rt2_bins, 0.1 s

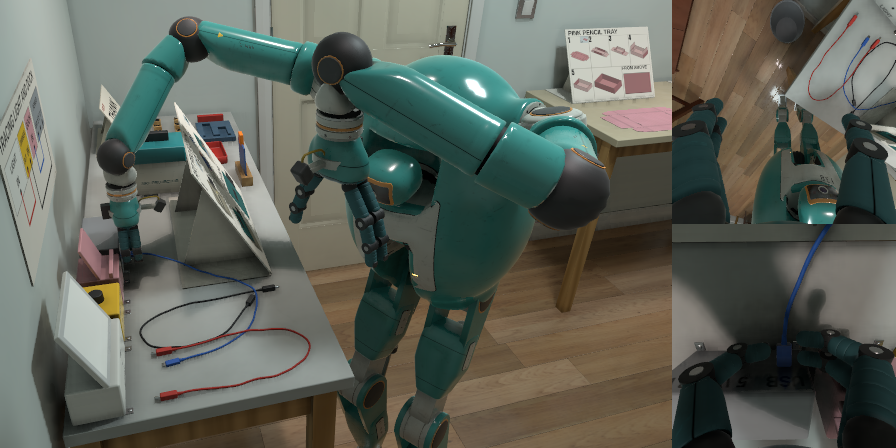R 424 -471 29, 0 1 -100, 48 88 1, 25, tips 0 -22 129, 12 20 130, -12 21 131. L 427 104 334, 0 0 -100, 0 -100 0, 126, tips 0 75 145, 12 -74 147, -12 -74 147. Base. Camera 962 552 757, -66 -55 -51, -66 75 4

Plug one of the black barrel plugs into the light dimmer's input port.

0 128 129 130 128 128 128 204 128 128 128 128 128 128 128 128 128 128 128 128 128 128 128 0 128 128 128 128 128 128 128 128 128 128 128 128
